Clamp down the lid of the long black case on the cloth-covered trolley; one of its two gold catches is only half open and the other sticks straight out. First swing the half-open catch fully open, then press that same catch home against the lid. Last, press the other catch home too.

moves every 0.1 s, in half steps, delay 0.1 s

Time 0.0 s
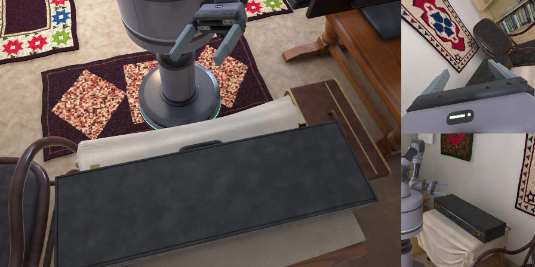C564 R496612348453507412422542546110e542529397

hold
R514512500501498494500
R536530500501494486500
R561550501501488473500
R578568502505482462500
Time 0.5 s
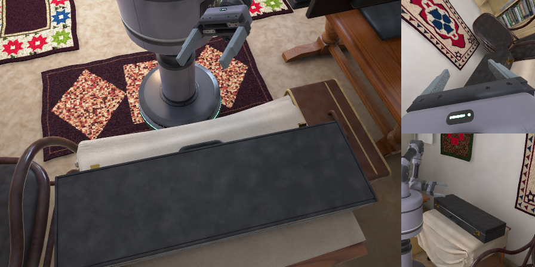C564 R506620348460514410426553541110e546532400

R584578503510480454500
R582582504513482449500
R582582504517482446500
R582582506521484447500
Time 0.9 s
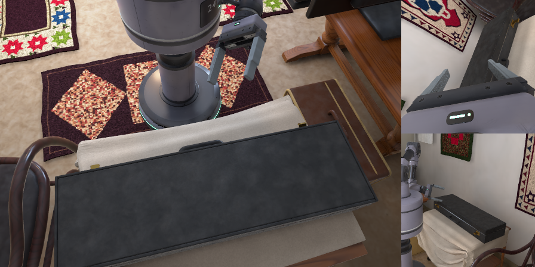C564 R521635349478531407442572538110e550536403

R582580506525486449500
R586580503530488450500
R589578500532490452500
R593574500533492458500
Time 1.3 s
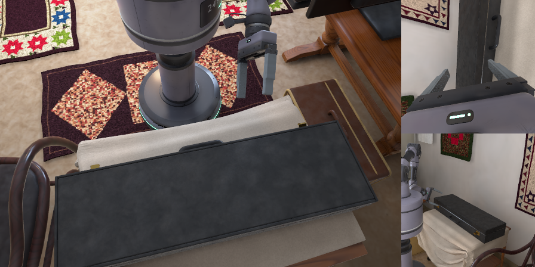C564 R540652350500552415467581549110e550538401

R597564495532494464500
R602554490529496470500
R593540487523498480500
R579526488516498489500
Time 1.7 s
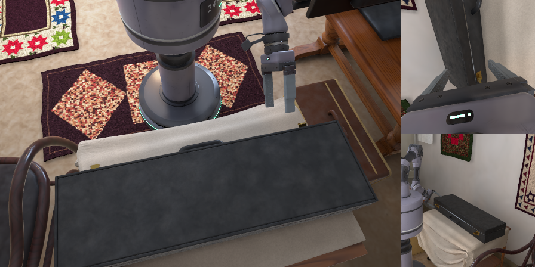C564 R561665348514566426483575564110e550540399

R557514490509498494500
R537508491
R523504494
R514500498
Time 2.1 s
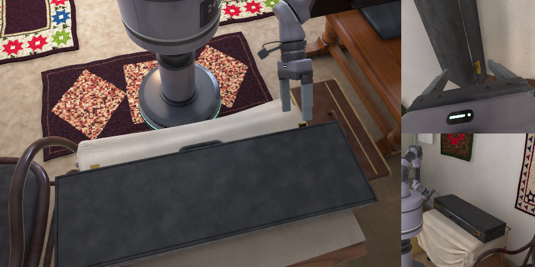C564 R570667346516568429485573566110e551541400

hold
hold
R500500498
hold
hold
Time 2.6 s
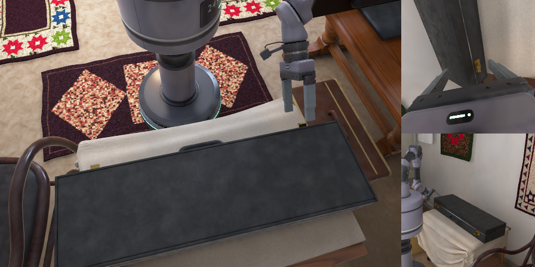C564 R571667346516568429485573567110e551541400

R504498497
R518490476
R533484456
R536486451
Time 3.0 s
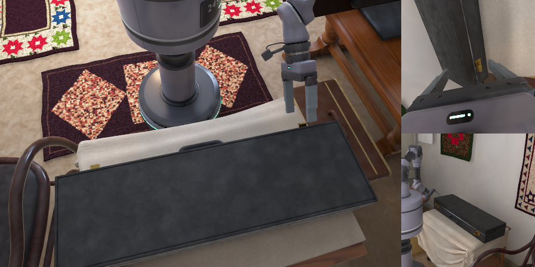C564 R573665342516568429485573566110e549541399

R533490458
R525498469
R514508477
R506518489
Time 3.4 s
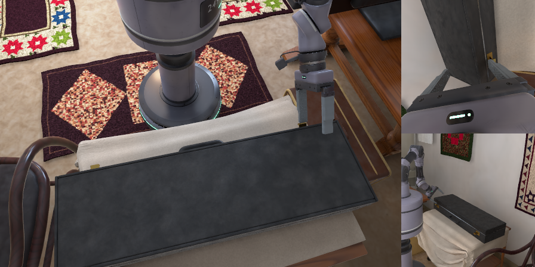C564 R580664334516568429484573567110e549542397

R500524498
R499526506
R498526511
R497522509
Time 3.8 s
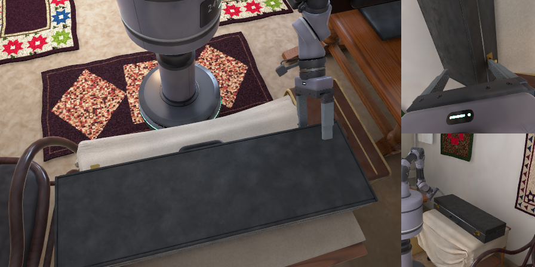C564 R580669334516568429485573567110e550547396

R499514506
R499506504
R499502508
R497494517
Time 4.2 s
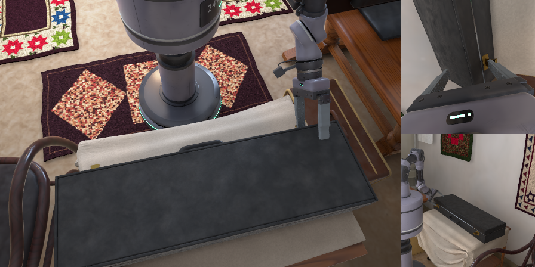C564 R580671335516568428485573566109e550548397

R494488525
R495498527
R494516525
R497528515
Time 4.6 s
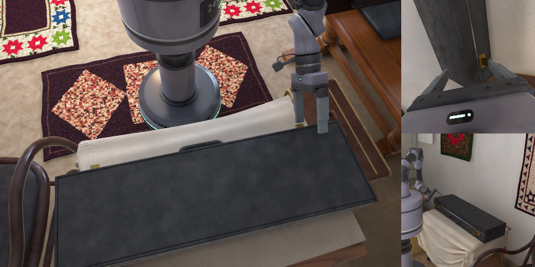C564 R578671340516568429485573566110e552547399

R498532502
R502526489
R505516481
R503506485
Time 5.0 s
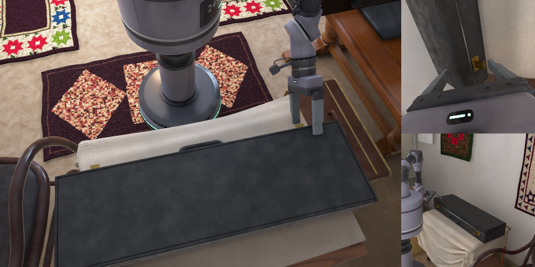C564 R579677339516568429485573566110e552553398

hold
hold
hold
R501490496500500500460
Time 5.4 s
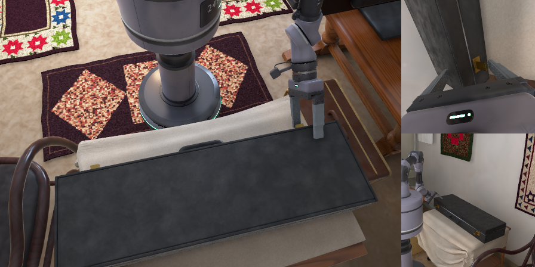C564 R579677338516568429485573567110e552553397

R503482491500500500460
R501488494500500500460
R501494494500500500460
R500500498500500500469
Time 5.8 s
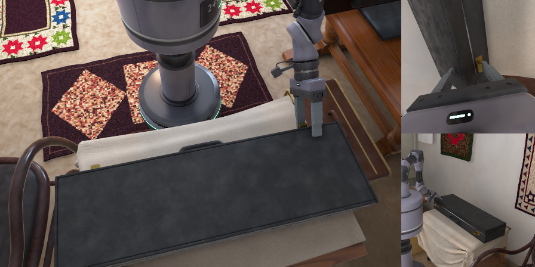C564 R579675337516569429485573567070e551551397

hold
hold
hold
hold
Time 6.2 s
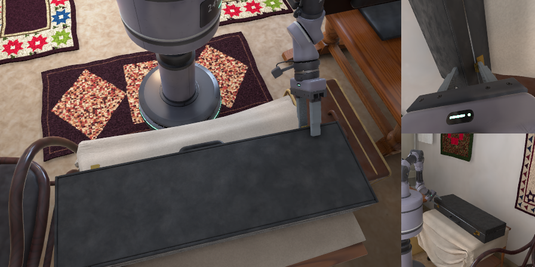C564 R579674337517567428485574566050e552551397

hold
hold
R498508502504500501540
R495504507504500501540
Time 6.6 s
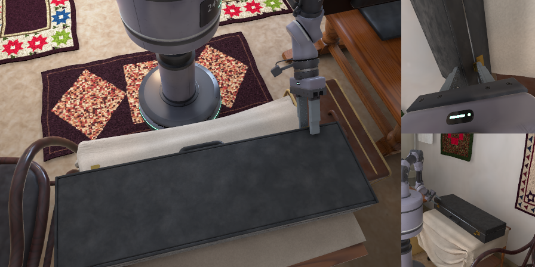C564 R579673337517567427485575565049e552551398

R480494522505500503540
R461484533507498507540
R436472538513498518540
R411470536522498531523
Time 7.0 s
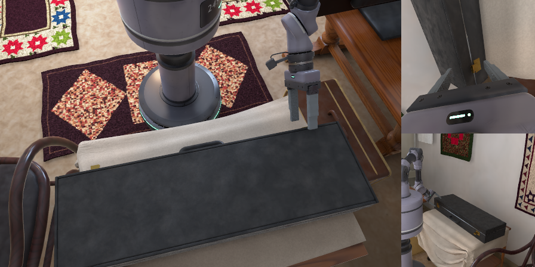C564 R571670344513571431480570568087e550543399

R397474525527500536500
R391478513528502534500
R389484504533504527500
R388488498536506520500
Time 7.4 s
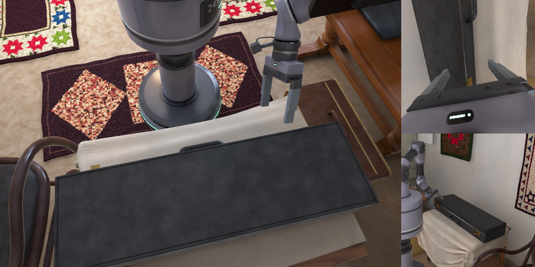C564 R545665347494586450466545582110e539529393

R389492491536508510500
R392494489537510502500
R396496486533512492500
R399498481528512485500
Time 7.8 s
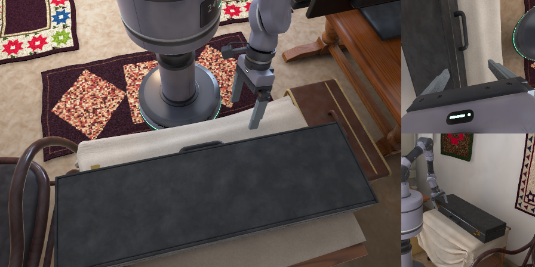C564 R525664345492595471471525592110e520522382

R399500479523512480500
R401502481516512475500
R403502481507512472500
R404502474499512470500
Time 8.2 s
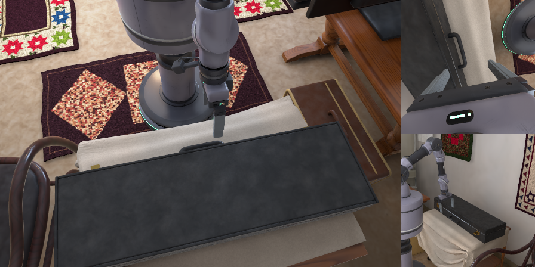C564 R504664340508598484483517597110e494520374

R403504471489510472500
R401504469479510475500
R403504467474510482500
R400506465468508490500
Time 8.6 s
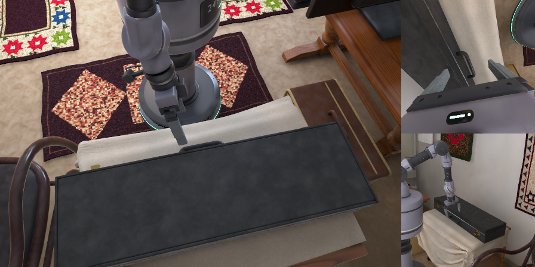C564 R483665334525592470495532595110e469524371

R400508461463506496500
R396510462462506505500
R395512460462506515500
R397514457463504521500
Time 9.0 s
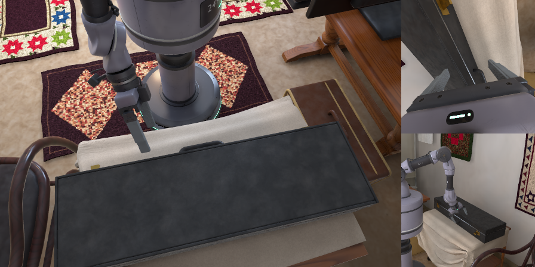C564 R460667325522581445497556583110e450533373

R399516455466502526500
R405518456469502530500
R420516461476504525500
R439514468486504515500
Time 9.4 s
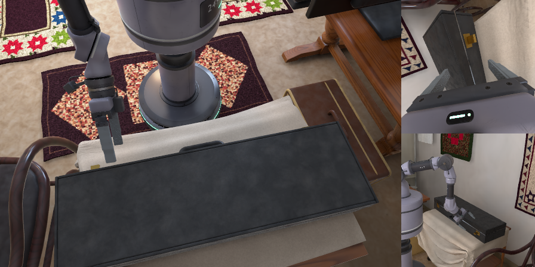C564 R437671315506569428486572568110e439544374

R461510476493504507500
R477506484
R488504490
R495502495
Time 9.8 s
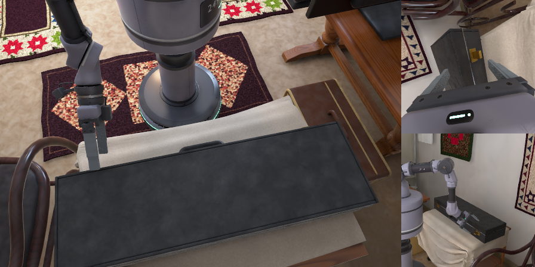C564 R432672312504567426485573566110e437547374

R500502498
hold
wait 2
R486512488
R473522476
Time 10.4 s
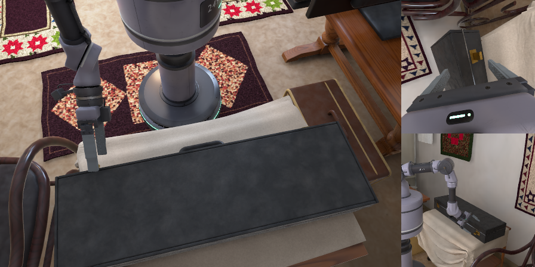C564 R432672312504567426485573566110e436549374

R475522472
R485516472
R492510477
R497504484
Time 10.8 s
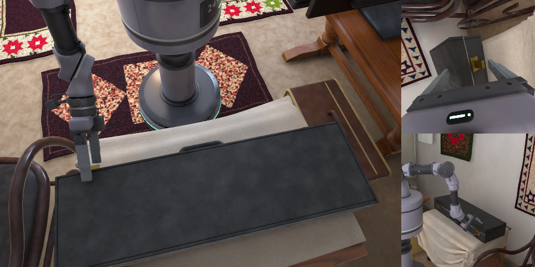C564 R427677306504567426485573566110e436554373

R501500492
hold
hold
hold
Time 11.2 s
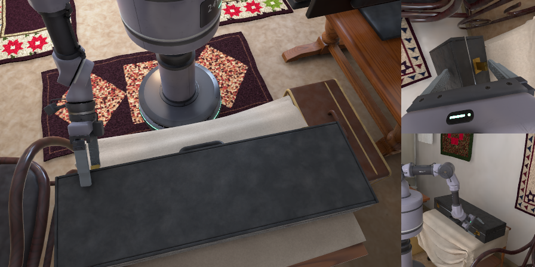C564 R427677304504567426485573566110e436554373

R499490496500500500460
R501482492500500500460
R501486494500500500460
hold
R501500496500500500460
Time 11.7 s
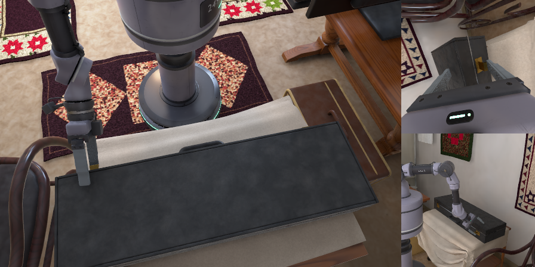C564 R427674303504568426485573566080e437552373

R500500500500500500475
hold
R500500500
hold
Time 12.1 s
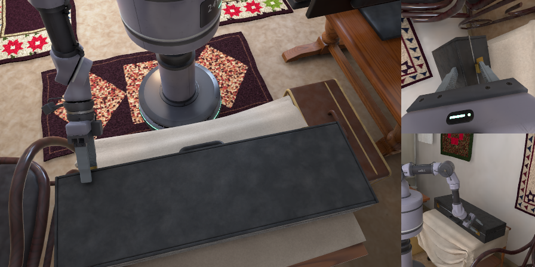C564 R427673303504567426485574566050e437551373

hold
R500506502504500501540
R499500508504500501540
R498484525502500502540
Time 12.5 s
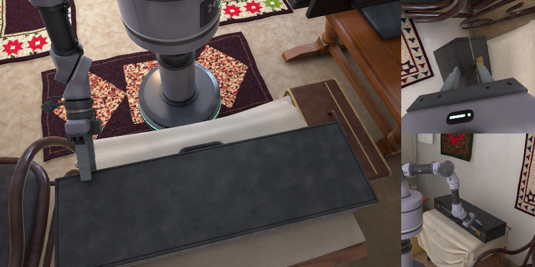C564 R427673304504567426485574566048e436551373

R498466543502500500540
R496450560502500500531
R495446566
R496450560500498500500
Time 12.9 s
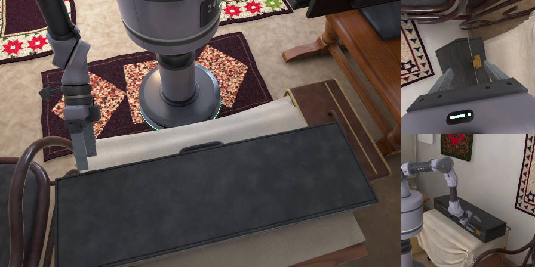C564 R426665314503568426485573567094e434539379

R496462547
R498480525
R499494508
hold
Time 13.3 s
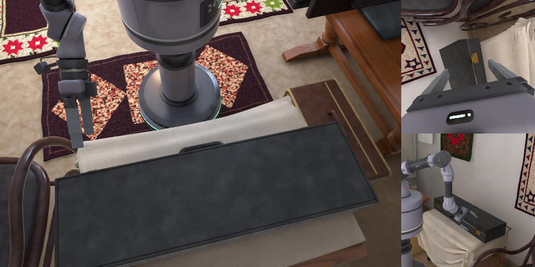C564 R426658322504567426485573566110e432534383

hold
hold
hold
hold
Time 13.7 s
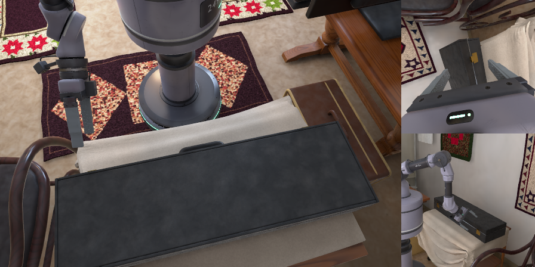C564 R426658322504568426485573566110e432534383

hold
hold
hold
hold
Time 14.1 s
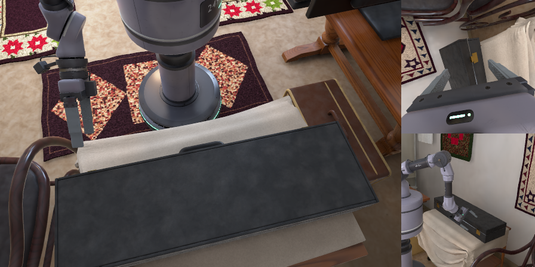C564 R426658322504568426485573566110e432534383

done
